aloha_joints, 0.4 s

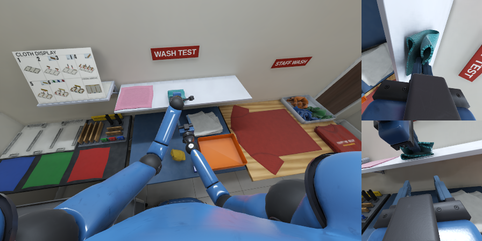R joints -19 -2 92 -103 -11 102, 626 -76 1112, 99 13 4, 13 -99 0, 62. L joints -28 34 78 -22 -59 114, 749 -54 1198, 84 -8 -53, 53 -5 85, 7. Torso joints 842. Base. Head -6 52. Camera 105 -8 1761, 61 -7 -79, -11 -99 0
[-0.481, 0.599, 1.369, -0.382, -1.026, 1.993, 0.07, -0.327, -0.030, 1.597, -1.791, -0.199, 1.786, 0.66, 0.842, 0.000, 0.000, 0.000, -0.106, 0.906]

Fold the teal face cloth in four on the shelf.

[-0.481, 0.597, 1.339, -0.418, -0.956, 2.016, 0.18, -0.327, -0.030, 1.597, -1.791, -0.199, 1.786, 0.66, 0.842, 0.000, 0.000, 0.000, -0.105, 0.908]
